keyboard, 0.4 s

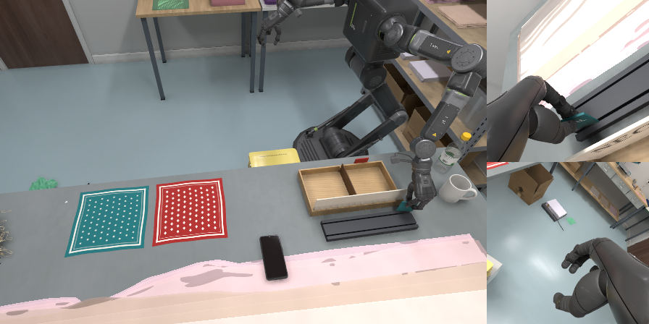R 126 757 1338, 0 100 1, -98 1 -21, 40, tips 15 19 124, 24 74 125, 6 75 125, -10 40 66, -21 39 59. L 627 988 616, 0 100 -2, -14 2 99, 0, tips 14 -37 124, 24 -50 125, 7 -53 124, -10 -40 63, -21 -39 57. Base. Camera 1081, 0 77 64, 100 -1 0

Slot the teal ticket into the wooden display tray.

L> a10 r74 w10 index 1 -1 0 middle 0 1 -1 ring 0 0 -4 little 0 -1 -4
